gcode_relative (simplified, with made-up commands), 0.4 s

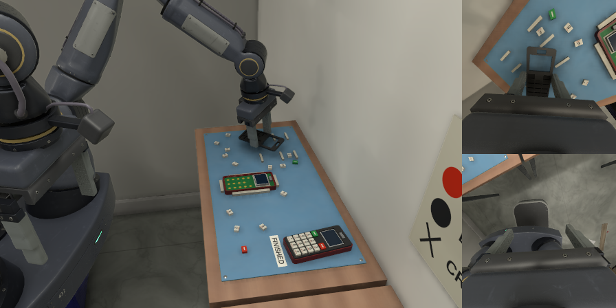R 285 -119 218, 0 0 -100, 0 -100 0, 110. L 489 402 40, 10 14 -98, -46 -87 -17, 53. Base. Camera 559 -406 533, -15 81 -56, 99 17 -3

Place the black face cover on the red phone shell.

T2 G91 G1 X-5.8 Y-76.5 Z17.2 A-4.0 B2.8 C21.4 S42.7
